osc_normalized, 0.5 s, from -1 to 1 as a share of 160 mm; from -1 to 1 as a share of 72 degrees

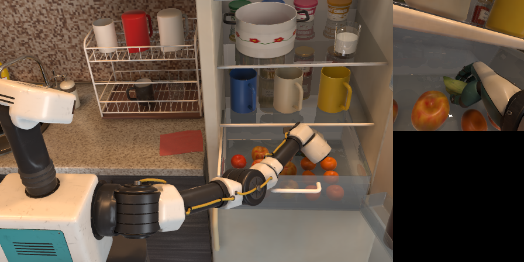R 630 -617 -9, 42 27 -87, 84 -48 26, 42, tips 15 17 124, 21 74 126, 4 73 125, -13 67 122, -28 69 109. Camera -552 -412 963, 79 11 -60, 9 -99 -7

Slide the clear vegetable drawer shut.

[0.000, 0.002, -0.006, 0.000, 0.000, 0.000, -0.28, 0.000, -0.048, 0.001, 0.000, 0.057, 0.002, 0.000, 0.067, 0.007, 0.000, 0.100, 0.001, 0.000, 0.094, 0.002]
